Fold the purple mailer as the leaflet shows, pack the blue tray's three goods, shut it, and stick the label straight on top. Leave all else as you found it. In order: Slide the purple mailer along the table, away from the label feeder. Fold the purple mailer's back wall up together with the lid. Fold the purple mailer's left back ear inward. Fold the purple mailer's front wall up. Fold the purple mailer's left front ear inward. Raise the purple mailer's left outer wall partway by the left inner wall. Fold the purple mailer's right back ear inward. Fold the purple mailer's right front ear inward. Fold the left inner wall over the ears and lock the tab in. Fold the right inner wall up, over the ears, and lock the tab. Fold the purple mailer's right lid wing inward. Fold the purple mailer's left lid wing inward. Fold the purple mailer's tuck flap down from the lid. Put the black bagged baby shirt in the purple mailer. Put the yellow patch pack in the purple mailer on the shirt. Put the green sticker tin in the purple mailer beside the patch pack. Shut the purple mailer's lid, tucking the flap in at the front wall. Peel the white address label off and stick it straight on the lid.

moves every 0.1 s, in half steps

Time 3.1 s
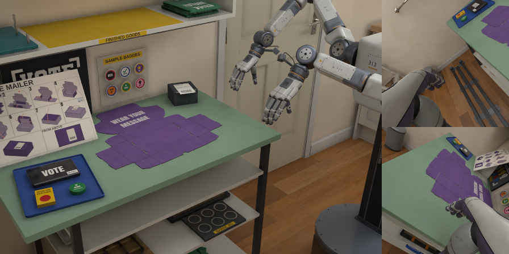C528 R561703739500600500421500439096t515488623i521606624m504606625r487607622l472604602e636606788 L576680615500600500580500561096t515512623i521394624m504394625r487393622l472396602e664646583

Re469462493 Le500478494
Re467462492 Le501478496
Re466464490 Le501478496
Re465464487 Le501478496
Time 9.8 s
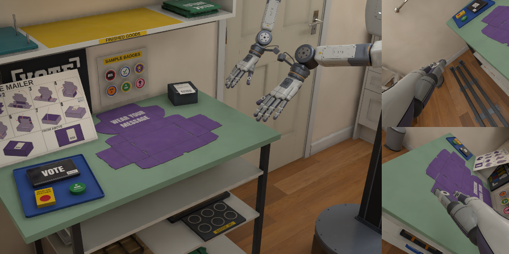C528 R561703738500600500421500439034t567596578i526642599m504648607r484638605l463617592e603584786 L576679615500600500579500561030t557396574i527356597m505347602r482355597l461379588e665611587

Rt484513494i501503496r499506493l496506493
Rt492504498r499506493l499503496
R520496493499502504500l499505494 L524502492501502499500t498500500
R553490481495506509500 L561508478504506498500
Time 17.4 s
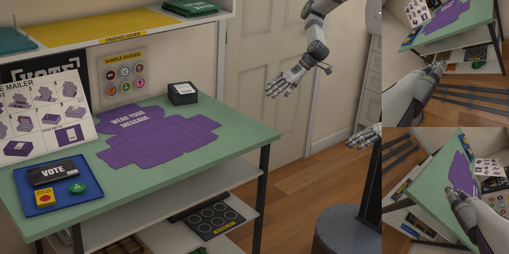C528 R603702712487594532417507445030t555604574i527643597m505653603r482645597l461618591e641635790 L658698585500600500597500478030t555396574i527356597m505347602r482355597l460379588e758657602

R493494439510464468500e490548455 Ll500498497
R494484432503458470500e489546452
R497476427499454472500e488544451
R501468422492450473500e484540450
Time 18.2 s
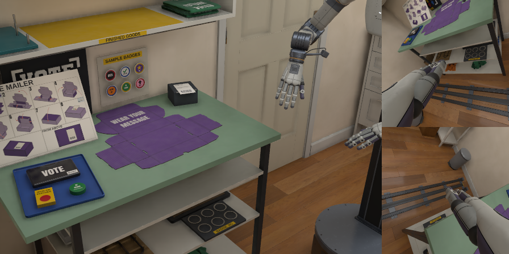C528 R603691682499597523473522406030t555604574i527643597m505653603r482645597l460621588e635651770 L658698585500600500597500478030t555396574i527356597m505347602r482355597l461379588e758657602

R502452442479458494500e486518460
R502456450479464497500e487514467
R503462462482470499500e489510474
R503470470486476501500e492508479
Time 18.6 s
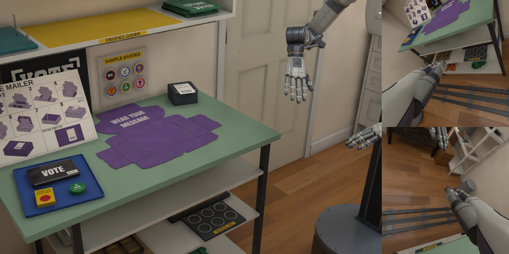C528 R604682671497600508500508400030t555604574i527643597m505653603r482645597l461621588e632654763 L658698585500600500597500478030t555396574i527356597m505347602r482355597l461379588e758657602

R502478480492484500500e495506485
R501488490
R500496497499498499500
R500500500
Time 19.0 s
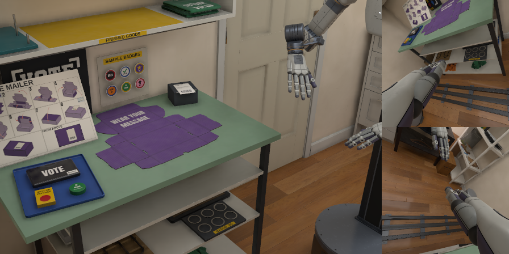C528 R604679668497600504508505400030t555604574i527643597m505653603r482645597l461621588e631655761 L658698585500600500597500478030t555396574i527356597m505347602r482355597l461379588e758657602

hold
hold
R480538504497508500500
R459574509494514497500
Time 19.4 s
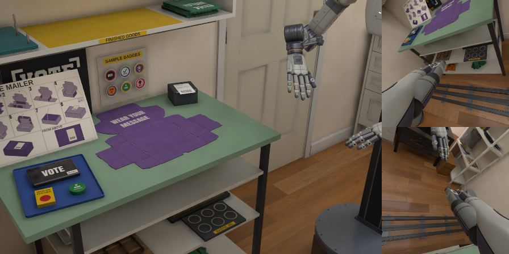C528 R603681668497600503506504400030t555604574i527643597m505653602r482645597l461621588e632655762 L658698585500600500597500478030t555396574i527356597m505347602r482355597l461379588e758657602

R448596512494518495500
R451588512494518497500
R469556507496512499500
R487522502
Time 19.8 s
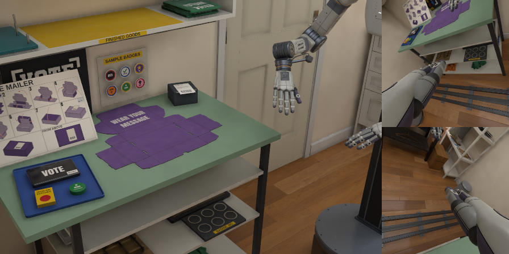C528 R594698671500600500495500400030t555604574i527643597m505653602r482645597l461621588e637656762 L658698585500600500597500478030t555396574i527356597m505347602r482355597l461379588e758657602

R499502499
hold
hold
B501500499
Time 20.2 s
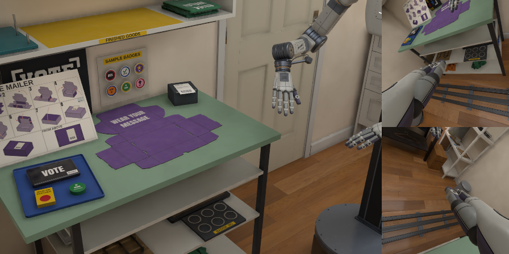C528 R594698670500600500495500400030t555604574i527643597m505653602r482645597l461621588e637656762 L658698585500600500597500478030t555396574i527356597m505347602r482355597l461379588e758657602

B503500495
B507500489
B512500483
B517500477
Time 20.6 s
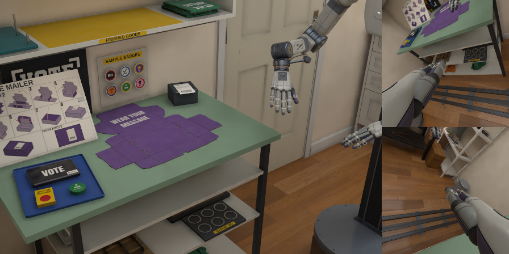C528 R592698672500600500493500400030t555604574i527643597m505653602r482645597l461621588e637656763 L655697585500600500597500476030t555396574i527356597m505347602r482355597l461379588e753657599

B521501472
Ll500501500 B525502466
B529502461
B534503456
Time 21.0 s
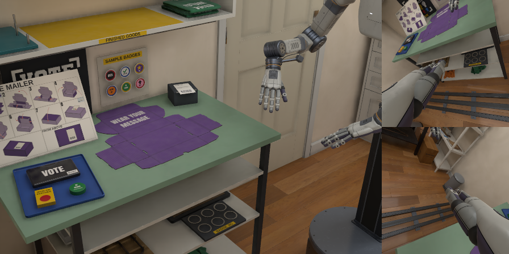C528 R583698676500600500484500401030t555604574i527643597m505653602r482645597l461621588e636656763 L638698585500600500594500467030t555396574i527356597m505347602r482355597l461380589e736657589

Ll499496495 B539505451
B543507446
B547509441
B551512438
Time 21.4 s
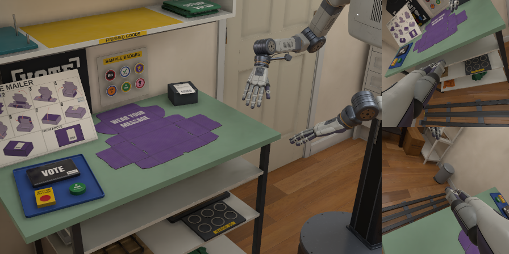C528 R570698684500600499470499405030t555604574i527643597m505653602r482645597l461621588e635656761 L611698585500600500589500454030t555396574i527356597m505347602r482355597l461380589e708657574

B555516434
B558520431
Rl500499500 B560523429
B563528426
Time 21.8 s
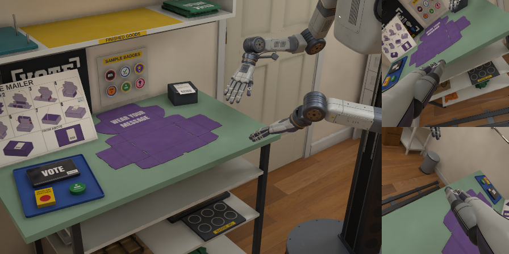C528 R555698691500600499452499412030t555604574i527643597m505653602r482645597l461621588e633656754 L576698587500600500578500437030t555396574i527356597m505347602r482355597l461379588e667657556

B564533424
Rl499504495 B564538423
B563542421
B561546420
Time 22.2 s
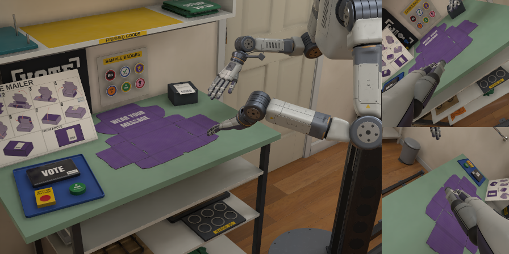C528 R539698698500600499431499427030t555604574i527643597m505653602r482645597l461620589e631656740 L533698591500600500560500420030t555396574i527356597m505347602r482355597l461379588e620657539

B558549421
B555553421
B552556420
B548557422
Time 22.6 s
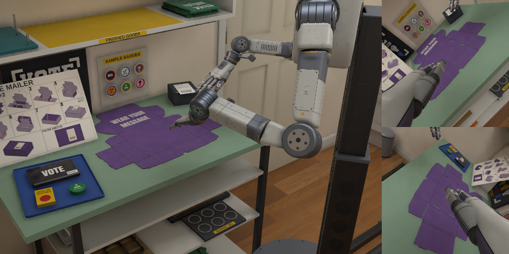C528 R530698701500600500416499445030t555604574i527643597m505653602r482645597l461621588e630656720 L499698598500600500540500408030t555396574i527356597m505347602r482355597l461379588e572657528

B543559423
B538559425
B533558427
B528556430
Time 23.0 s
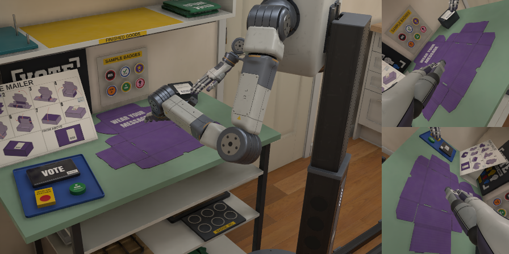C528 R526698699500600500406500465030t555604574i527643597m505653602r482645597l461621588e628656697 L474698606500600500519500402030t555396574i527356597m505347602r482355597l461379588e530657521

B524553433
B519550437
B515548441
B512544445
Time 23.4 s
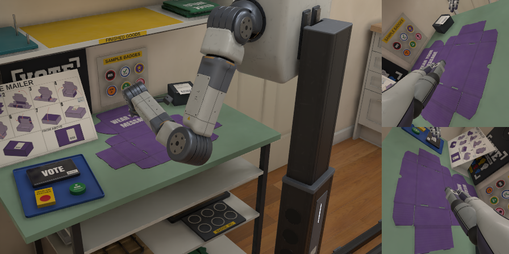C528 R527698696500600500401500483030t555604574i527643597m505653602r482645597l461621588e627656674 L458698614500600500500500400030t555396574i527356597m505347602r482355597l461379588e497657520

Ll500501500 B509539449
B506535454
B505531459
Ll499496495 B504527464
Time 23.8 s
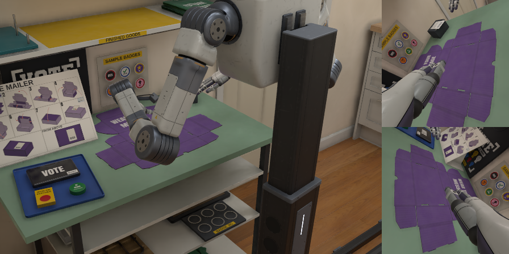C528 R530698692500600500400500497030t555604574i527643597m505653602r482645597l461621588e626656657 L451698620500600500486500401030t555396574i527356597m505347602r482355597l461382591e477657522

B502522470
B500517475
B500513481
B501509487
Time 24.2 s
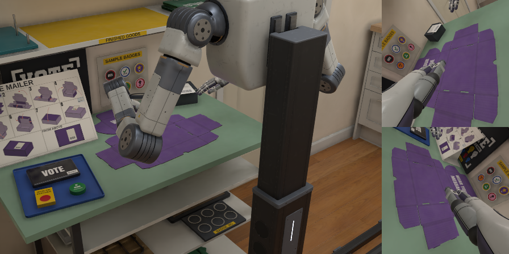C528 R533698689500600500400500504030t555604574i527643597m505653602r482645597l461621588e626656647 L448698623500600500479500402030t555396574i527356597m505347602r482355597l461379588e466657524

Rl500499500 B500505493
hold
hold
Rl499504495
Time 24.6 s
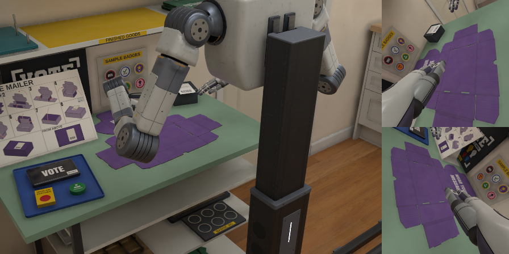C528 R533698688500600500400500505030t555604574i527643597m505653602r482645597l461619591e626656645 L448698624500600500477500403030t555396574i527356597m505347602r482355597l461379588e465657524

hold
hold
R469534504500494500500 L491536516500502500500
R441566508500488500500 L483570530500504500500
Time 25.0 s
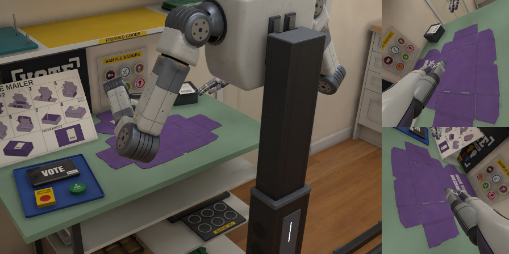C528 R532700689500600500400500504030t555604574i527643597m505653602r482645597l461621588e624657646 L448700625500600500477500403030t555396574i527356597m505347602r482355597l461379588e465657525

R424584512500486500500 L479592541500504500500
R423584516500486500500 L478590542500504500500
R426584513500486500500 L480590539500504500500
R425582510501486501500 L482588538500506500500
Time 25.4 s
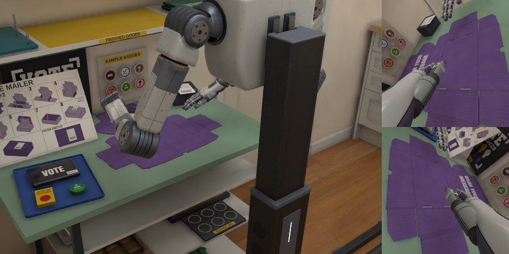C528 R518715691500600499400500495030t555604574i527643597m505653602r482645597l461621588e607661651 L444716632500600499474499403030t555396574i527356597m505347602r482355597l461379588e465660536

R427580509501486501500 L483586536
R430580512500486500500 L483582533501504501500
R449574511500490500500 L490572520
R473566505 L495558509
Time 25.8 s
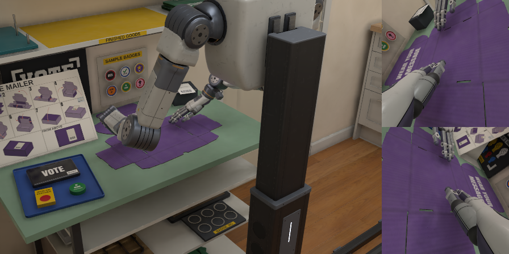C528 R504731693500600499401500485030t555604574i527643597m505653602r482645597l461621588e589662655 L441733639500600499471500404030t555396574i527356597m505347602r482355597l461379588e465662548

R499556499501498501500 L500544494
R510544498 L501536490
R511530497 L502528489i500503503
Rm500496505r500499502 Li500503503m500504505
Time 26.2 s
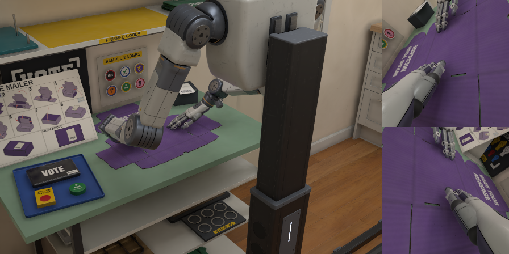C528 R503740694497600500401497484033t555604574i527645595m504658597r482646596l461621588e585662654 L440740639500600503472503404033t555396574i526354595m504342596r482354595l460379588e466662550

Ri500498502m501494507r500499502 Li501503503
Rm501493508 Lm501505507r501502503
Ri500497503r500497503 Lm501506507l500501500
R514514488i500497504 L509514487i501504504m501506508r501503504
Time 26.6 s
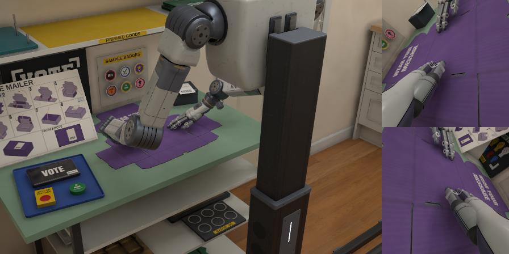C528 R502741693495600500401495484033t555604574i526645595m504658596r482646596l461621588e586662654 L440741639500600504472504404033t555396574i526354594m504341595r482353595l461379588e466662549

R531514472500500489500m501491510r501497503 L526514472490504499500m501507509r501504505e516506477
R550514454500502489500i501497504m502491511r501497504 L541514456i501504504m502508510r502504505l499496495e522506461
R560514444i501496505m503490512 L549514447490506502500m503511512e523504454
R563514444498500490500m503489513r502496505e556510457 L550514445i502503503m503512513e522500452
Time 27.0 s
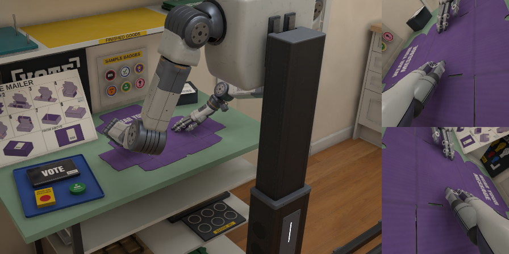C528 R507741688496600500401496486033t555604574i526645595m502658596r481646595l461621588e595664648 L445741635501600505471505404033t555396574i526355595m503342596r481353595l461381590e470663542

R559514448498500490500i502496504m504490511e553508459 L549514447489506500500i502502503m503511512r502505505e521500454
R556516451498502490500i502497503m504490512 L545516449m504512513
R557516449i502497503m504489512l500499500 L545516449489506500500i501502503m504513514
R560516446500500489500i501496504r501496504 L547516448489506500500i500504505r502504505
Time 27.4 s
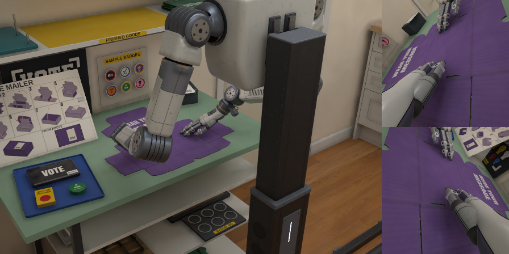C528 R518741677495600500401495489032t555604574i527644596m504657598r483645597l461621588e607665640 L454741625500600505470505405032t555396574i528356596m503343598r483355597l460379588e474663532

R560516446500500489500m504488513 L549516447489506500500m505514515
R559516445m503486514l499504495 L549516447487506502500m505512513
R559516448498500487500m503486514 L549516447486508501500m505513513
R559516448498500487500i500496504m503485515r501497504 L549518447m505513514
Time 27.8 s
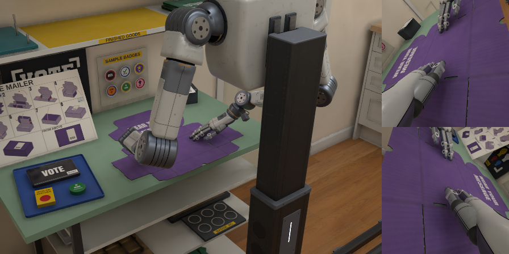C528 R528740668494600501401495490031t555604574i527643597m504656599r483644598l461620589e617663633 L463740617500600506468505405031t555396574i527357597m503344599r483355598l460379588e478661523

R560516446498500487500i500496504 L549518447m505514514r501503503
R561516445498500487500 L549518444487508502500m506514515r500503503
R561518445i500496504m504485515e538486459 L549518444m506516516e527490468
R561518445498500487500r501498502 L549516444487508502500
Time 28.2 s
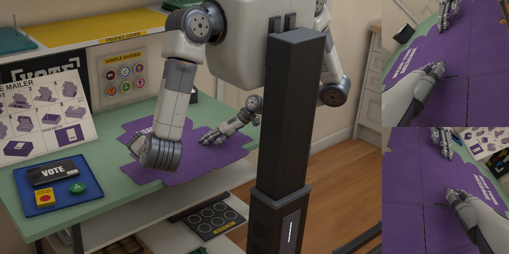C528 R537740658494600501400494492030t555604574i527642597m504655599r483644598l461621588e627660626 L472740609500600506466506406031t555396574i527357597m503344599r483355598l460379588e483659514

R559516445i500496505m504484516 L547516446
R549516455m504483516 L538516456m506517516
R531516475i500497504m504483517 L523516472486506501500
Ri500498503m504482517r500498502 L511518483m506518517
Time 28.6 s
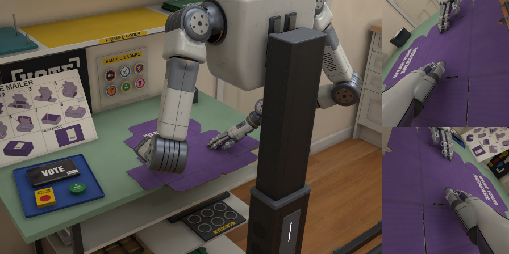C528 R545740651494600501400494494030t555604574i527642598m504655600r483644598l460621588e634656620 L478740602501600506465506406030t555396574i527357598m504345600r483356598l460379588e486656509

Ri500498502 L504518487r499502502
Ri500498502
R512516492i499496504m503481518r500499501 Li500502502m506519517
R517518491i499498502 L511518483486504503500
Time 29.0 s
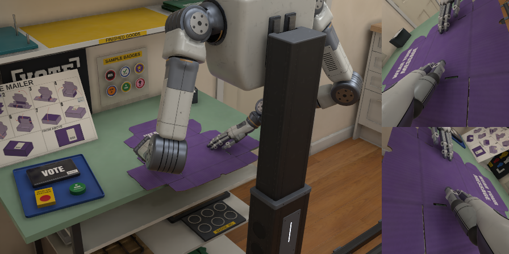C528 R545740651494600501400494493030t555604574i527643598m504655600r483644598l460621588e634656621 L478740602501600506465506407030t555396574i527357598m504345600r483356598l460379588e486656508

R519518488m504480518 L516518477486502503500m507519518r499501502
R519516488i500499502 L516518477m507520518
Li500502501r500501501
Ri500499501m504479519 Lr500504504l500501500
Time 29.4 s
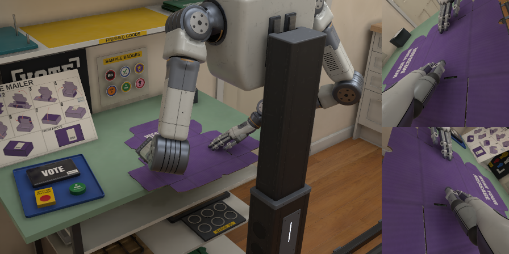C528 R546740650494600501400494493030t555604574i526643598m504655600r483644598l460621588e635655620 L480740601501600506466506406030t555396574i527357597m504345600r482355598l460379588e487655507

Ri500496504 Lm507521519
Rm504478519 Li500503503m507522519r500501500
R507508498499496486500i500499500r500500501 L502508491i500502503l499496495
R499490501m504478519 L496490502m507522519
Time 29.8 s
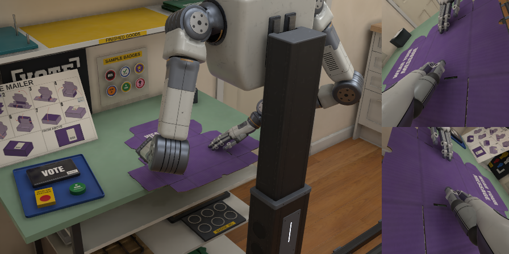C528 R545740650494600501400494493029t555604574i527642599m505654601r483644598l460621588e635655620 L480740601501600506466506406029t555396574i527358598m505346601r482356598l461381590e487655507

R496472504m503478519r500500499 L493472507i500502503r501499500
R497458503i500502499 L494458503i500498498r500499499
R505464483498502493500i500502499m500488510 L478466504494504500500i500497497m503513510r500499499e487498502
R509484451500506497500i500501499m499497502r500499500 L441488514503504497500m502504503
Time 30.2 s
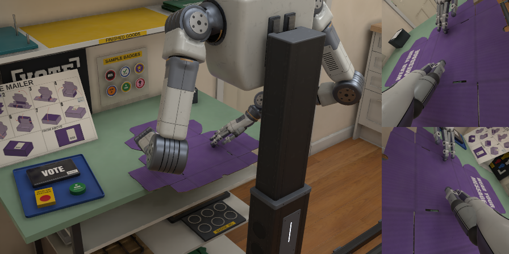C528 R545734651498600500400498492021t555604574i527643597m508635618r483642601l460621588e636655619 L479734602500600502464502407020t555396574i527359599m511364617r482356598l460379588e486655507

R510500427499510501500i500501499m498512490r499503496l500499500e510486427 L412506525511504494500m495488491
R509506419500510503500i500502498m497517485e508482420 L399512530514506494500m493483486
R508508418500510506500i500501498m498515487e508478420 L398514531517506494500m493484486
R509510419500512506500i500502498m499509492l499504495e507476425 L402514533517506494500m497491491
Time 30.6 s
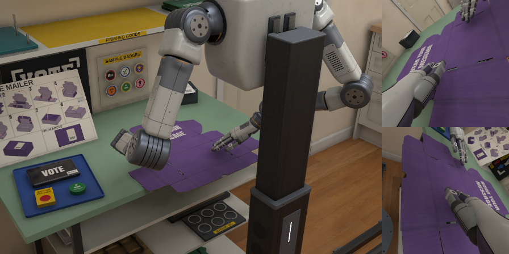C528 R547734634496600500400496499028t556604574i527644597m505649606r482642602l461618591e638651604 L459735608505599512461513409028t555396574i527357597m506351606r482355597l460379588e473656514

R511510420500512506500m500504496r500503496e504474428 L405514530515504492500
R509508419500512506500i500501498 L402514533517504494500
R509508419500510506500i500502498 L409518531514504494500
R508510420500510506500 L419524526510504495500
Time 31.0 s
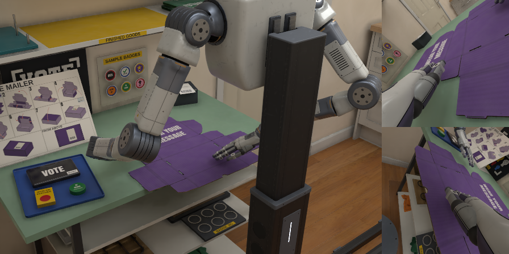C528 R549735618492600501401492507029t555604574i526642599m505653602r483642602l460621588e639645590 L440738615511597522459525412029t555396574i527357597m505347602r482355597l460379588e465658528

R507518433499510504500i500501498 L433530520506502497500
R505530459i500502498 L445534515
R501532484 L464528510
R500526497i500501498 L482514505
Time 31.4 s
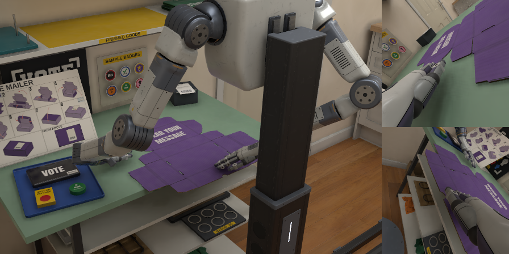C528 R550740608490599501401490512030t555604574i526643597m505653602r483642602l460621588e638644585 L429743618513596525458528414029t555396574i527357597m505347602r482355597l460379588e459659543

R499518501i501502498
R500518500500500500500r500503496
R500518500i500501498m499499501
R500518500i500502498r499502496
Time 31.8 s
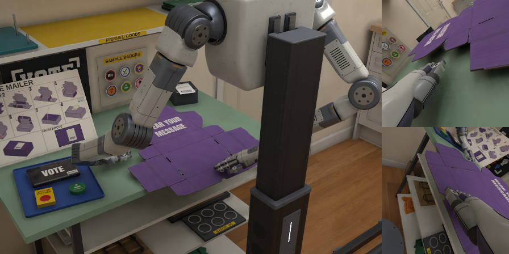C528 R549743608489599502401488512030t555604574i527643597m505654601r483644600l460621588e638646588 L428744618512596525458528413029t555396574i527357597m505347602r482355597l460379588e459659544

R500518503r499502496
R500518503i500501498r499502496
R500514503i500502498m500499501r500502496 L513502512501502501500
Rr500501496 L537502534503506500500
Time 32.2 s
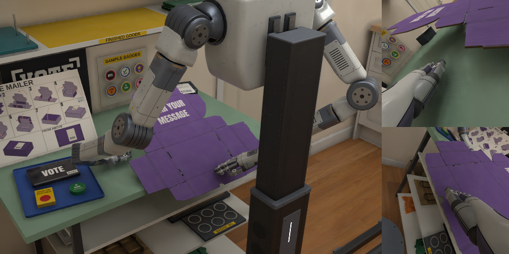C528 R549746609489599502401488512029t555604574i527643598m504654602r482645598l460621588e637647590 L428744618512596525458527413029t555396574i527357597m505347602r482355597l460379588e459659544

R500504500i500501498 L557504553503508497500l500501500
Ri500502498r499499498 L562504560503510497500
Rr499502495 L563504558504510498500
Ri500501498r499501499 L562504560504508498500l499496495
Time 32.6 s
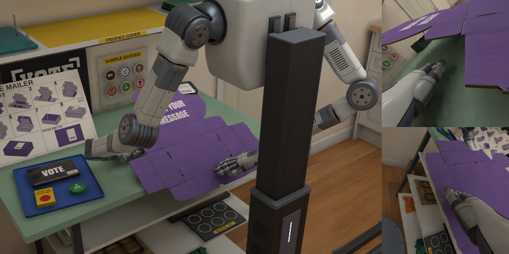C528 R549746609489599502401489512030t555604574i526643598m505654601r482645595l460621588e637647591 L439745628515595526454530417029t555396574i527357597m505347602r482355597l461382591e463661549

Ri500502498r500500502 L563504558504508498500
Rr500498505 L562504557503508497500
R499494501i500501498r500499502 L563504555503510497500
R499482501i501502498r500498503 L563504558504510498500
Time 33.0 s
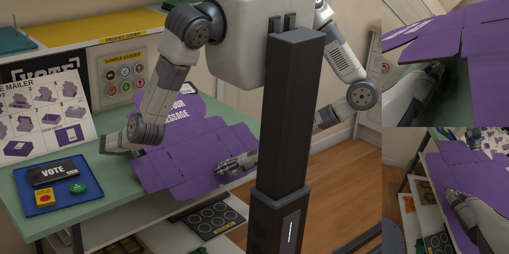C528 R549746609489599501401489512030t555604574i526644597m505654601r482646595l460621588e637647590 L452746640518595527449532420029t555396574i527357597m505347602r482355597l460380588e467663556

R500470500l500499500 L549502547
R500466503i500501498 L525502523501504499500
R489468515i500502498
R468470538499500501500l499504495e484512496
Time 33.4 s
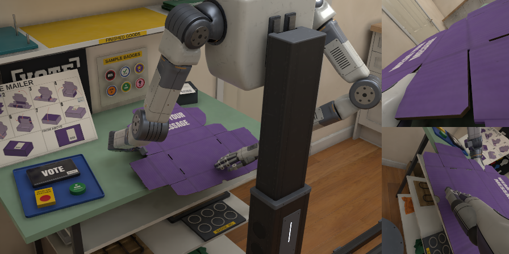C528 R549740610489599501401489512029t555604574i527642599m504653602r482644598l461618591e638644586 L460746648520594528446534423029t555396574i527357597m505347602r482355597l460379588e470663562

R447474560496500504500i500501498e472530518
R437478575495500506500i500502498e466542537 Ll500498497
R435486579495500506500e463546550
R441498573495500506500i500501498e461546557
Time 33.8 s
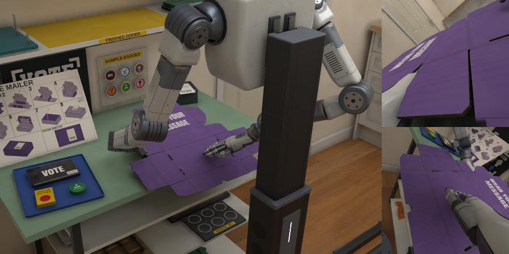C528 R538735621486599499402487512029t555604574i526643598m504653602r482644598l460620588e632652592 L460746648520594528446534423029t555396574i527357597m505347602r482355597l460379588e470663561

R458516551i500502498e470536551
R478536526e479524541
R497546506i500501498e490514532
R507548498500500500500i500502498m499500500e496510529
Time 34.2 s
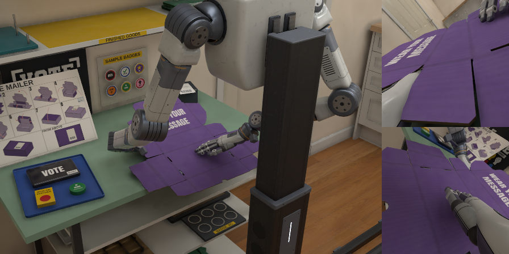C528 R531740630483599497402484512031t555604574i526643598m505655599r483647595l460621588e628657601 L460746648520594528446534423029t555396574i527357597m505347602r482355597l461380588e470663562

R511552494m499498503e495510526 Lt499500500
R515556492i500501499m499497504r500497504l500502497e492510523
R517550494i501500500r500497504e489508515 Lt499500501
R515536495i501498502m499494508r500496506l500501498e489506500 Lt501500501
